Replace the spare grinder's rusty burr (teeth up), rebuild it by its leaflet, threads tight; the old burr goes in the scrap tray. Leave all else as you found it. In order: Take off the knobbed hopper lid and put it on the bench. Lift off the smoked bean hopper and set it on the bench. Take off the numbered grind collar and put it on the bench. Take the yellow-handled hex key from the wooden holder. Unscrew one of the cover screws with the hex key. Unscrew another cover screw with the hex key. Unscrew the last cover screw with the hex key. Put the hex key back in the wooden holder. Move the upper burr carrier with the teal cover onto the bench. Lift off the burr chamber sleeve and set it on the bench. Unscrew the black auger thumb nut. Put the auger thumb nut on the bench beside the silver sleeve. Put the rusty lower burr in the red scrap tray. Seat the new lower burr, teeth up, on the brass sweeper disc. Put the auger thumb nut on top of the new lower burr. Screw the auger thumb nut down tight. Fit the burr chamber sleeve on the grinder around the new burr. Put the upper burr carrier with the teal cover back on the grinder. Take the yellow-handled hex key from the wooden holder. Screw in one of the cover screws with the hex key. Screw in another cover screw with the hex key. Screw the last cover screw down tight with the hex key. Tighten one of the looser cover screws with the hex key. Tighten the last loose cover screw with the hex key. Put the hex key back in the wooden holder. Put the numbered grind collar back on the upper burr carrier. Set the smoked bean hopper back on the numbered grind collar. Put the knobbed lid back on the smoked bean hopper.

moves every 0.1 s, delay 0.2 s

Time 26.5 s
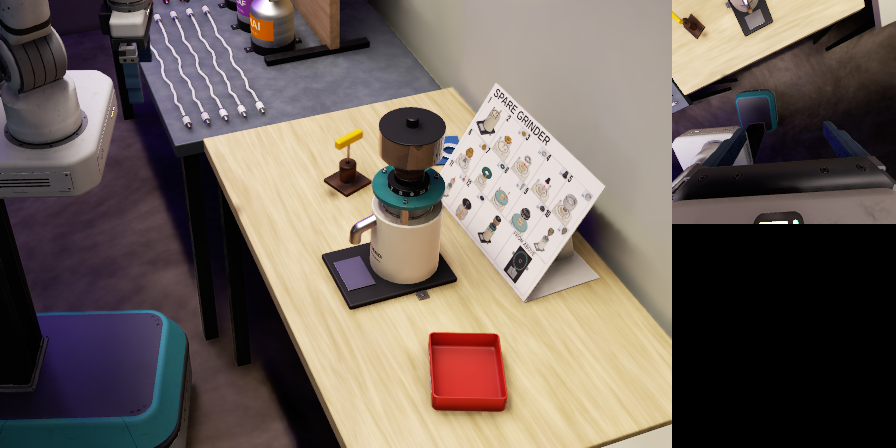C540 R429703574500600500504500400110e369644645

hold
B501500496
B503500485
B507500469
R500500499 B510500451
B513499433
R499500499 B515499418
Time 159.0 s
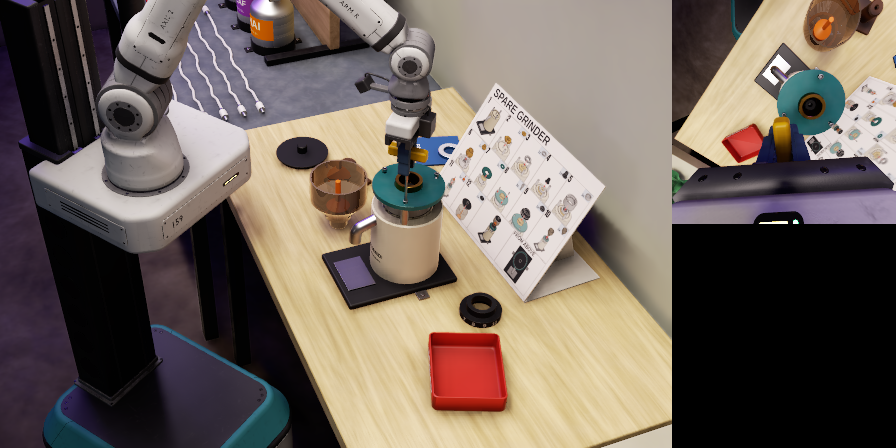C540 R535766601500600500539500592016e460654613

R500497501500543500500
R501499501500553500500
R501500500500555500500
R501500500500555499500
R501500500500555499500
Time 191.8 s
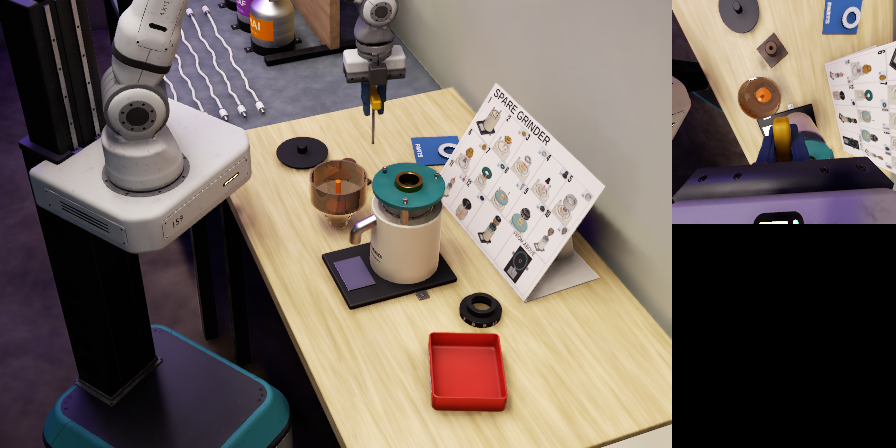C540 R521768649500600500599500510016e452650631

R487530543501530501500
R488533541501531501500
R489536538501530500500
R490537534500529500500
R493534523500524500500
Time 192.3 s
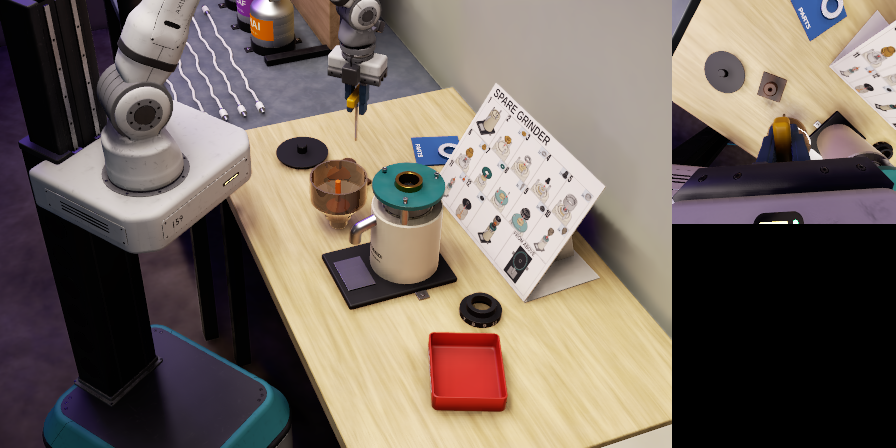C540 R513785675500600500587500451016e461658647

R497529512501517500500
R499521504501509500500
R500513501
R500506500
hold
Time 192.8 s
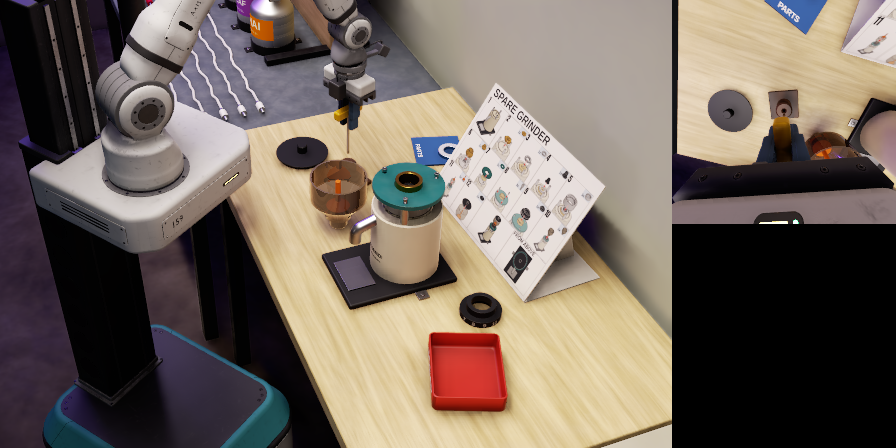C540 R511800684500600500568500427016e467665655

hold
hold
hold
R500505500
R500510500
R500512500
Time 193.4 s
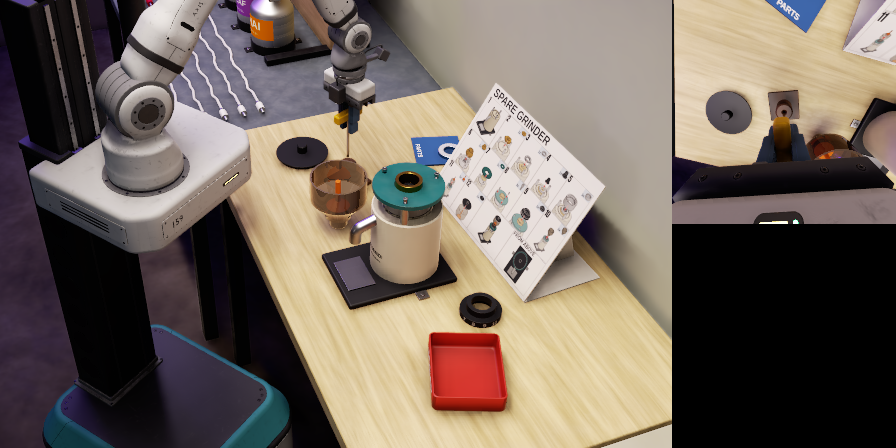C540 R511803684500600500568500426016e469666656

R500511499
R500514499
R500518500
R500521500
R499520500
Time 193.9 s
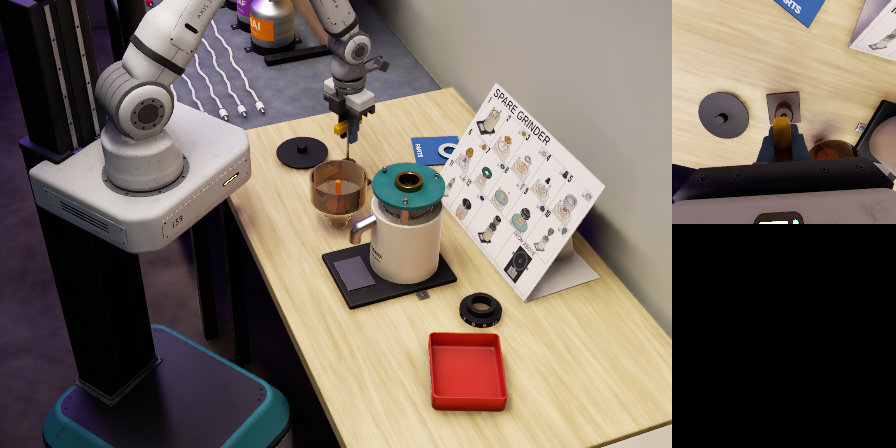C540 R511810684500600500568500426016e473671659

R500515500
R500509500
hold
hold
hold
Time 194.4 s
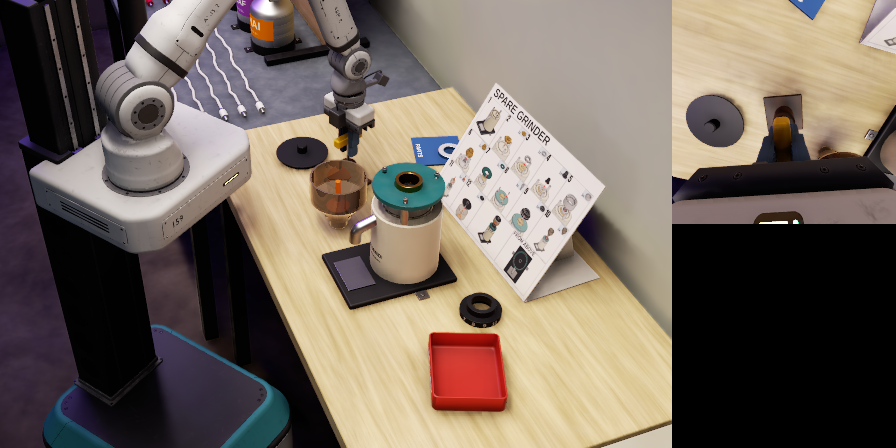C540 R511817684500600500568500426016e477675661

R500500500
R500500500500500500518
hold
hold
hold
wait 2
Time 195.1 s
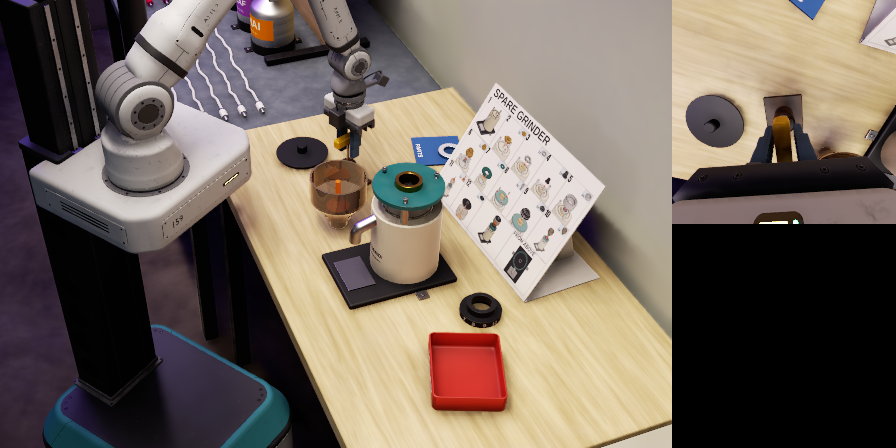C540 R511817684500600500568500426031e477675661

hold
hold
R500490500
R500478500
R500465499500501499500
